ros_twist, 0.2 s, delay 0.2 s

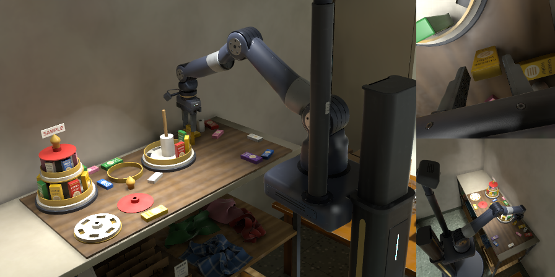R 673 112 87, 1 5 -100, 100 0 1, 46. Base. Camera -925 1080 890, 76 -50 -42, -57 -82 -6

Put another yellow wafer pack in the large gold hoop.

twist: {linear: {x: 0.000, y: 0.002, z: 0.003}, angular: {x: 0.00, y: 0.00, z: 0.00}}
gripper: {position: 0.046}
cmd_vel: {linear: {x: 0.000, y: 0.000}, angular: {z: 0.00}}
